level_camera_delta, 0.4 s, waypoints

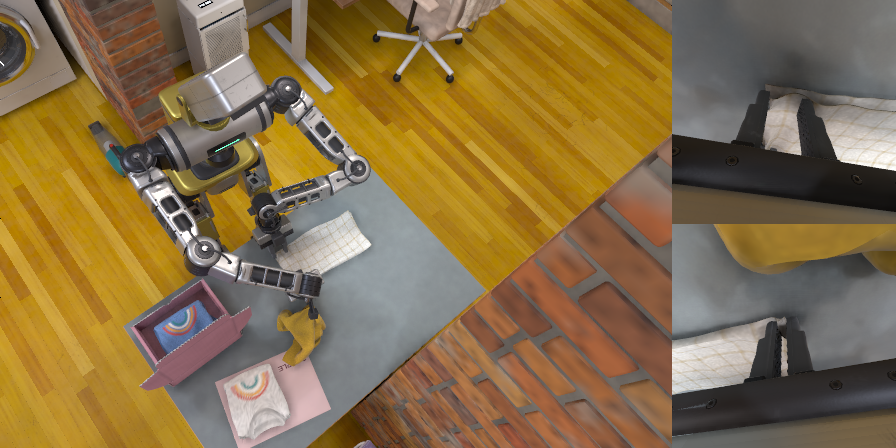R 13 1530 499, -13 94 31, -85 5 -53, 8. L -50 1524 606, 19 94 -28, 85 -2 53, 30. Base. Camera 1546, 8 90 42, 100 -8 0

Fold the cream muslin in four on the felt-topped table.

R500503501500500500497 L498506503499500502500 B500500500
